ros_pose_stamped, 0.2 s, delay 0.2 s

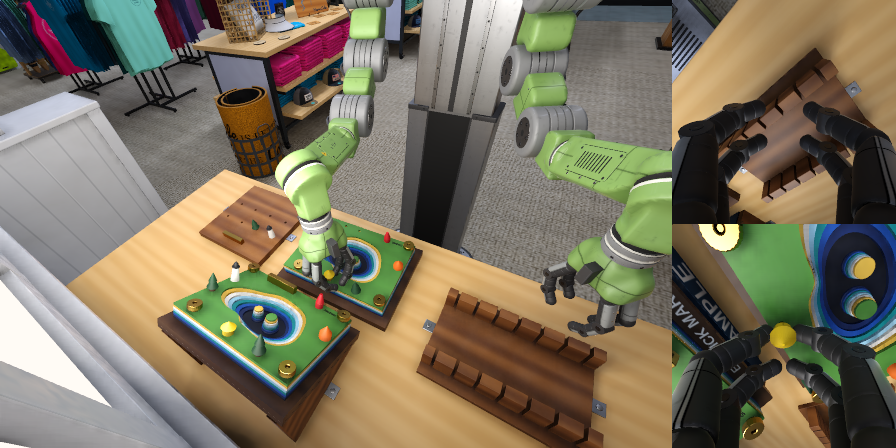R 593 -18 74, 7 16 -98, -92 38 0, 15, tips 19 -16 147, 18 15 147, -18 9 145, -18 -10 145. L 475 390 131, 0 -1 -100, 67 74 -1, 34, tips 18 25 147, 18 -25 147, -18 -24 146, -18 24 146. Base. Camera 873 235 622, -55 -44 -71, -54 83 -10
right_pose: {position: {x: 0.5930, y: -0.0176, z: 0.0744}, orientation: {x: -0.554, y: 0.828, z: 0.047, w: 0.073}}
right_gripper: {position: 0.0148}
right_thumb: {thumb_x: 0.0186, thumb_y: -0.0160, thumb_z: 0.1467}
right_index: {index_x: 0.0184, index_y: 0.0148, index_z: 0.1466}
right_middle: {middle_x: -0.0184, middle_y: 0.0094, middle_z: 0.1453}
right_ring: {ring_x: -0.0184, ring_y: -0.0100, ring_z: 0.1452}
left_pose: {position: {x: 0.4747, y: 0.3904, z: 0.1306}, orientation: {x: 0.359, y: 0.933, z: -0.003, w: 0.001}}
left_gripper: {position: 0.0335}
left_thumb: {thumb_x: 0.0181, thumb_y: 0.0246, thumb_z: 0.1465}
left_index: {index_x: 0.0184, index_y: -0.0249, index_z: 0.1466}
left_middle: {middle_x: -0.0184, middle_y: -0.0242, middle_z: 0.1462}
left_ring: {ring_x: -0.0184, ring_y: 0.0242, ring_z: 0.1465}
base: {forward: 0.0000, left: 0.0000, turn_left: 0.000}

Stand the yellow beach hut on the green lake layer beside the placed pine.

right_pose: {position: {x: 0.5932, y: -0.0180, z: 0.0698}, orientation: {x: -0.554, y: 0.828, z: 0.047, w: 0.073}}
right_gripper: {position: 0.0003}
right_thumb: {thumb_x: 0.0186, thumb_y: -0.0141, thumb_z: 0.1461}
right_index: {index_x: 0.0184, index_y: 0.0111, index_z: 0.1450}
right_middle: {middle_x: -0.0184, middle_y: 0.0105, middle_z: 0.1457}
right_ring: {ring_x: -0.0184, ring_y: -0.0111, ring_z: 0.1452}
left_pose: {position: {x: 0.4746, y: 0.3903, z: 0.1307}, orientation: {x: 0.359, y: 0.933, z: -0.003, w: 0.001}}
left_gripper: {position: 0.0332}
left_thumb: {thumb_x: 0.0185, thumb_y: 0.0249, thumb_z: 0.1465}
left_index: {index_x: 0.0184, index_y: -0.0246, index_z: 0.1465}
left_middle: {middle_x: -0.0184, middle_y: -0.0238, middle_z: 0.1462}
left_ring: {ring_x: -0.0184, ring_y: 0.0243, ring_z: 0.1464}
base: {forward: 0.0001, left: 0.0000, turn_left: 0.000}
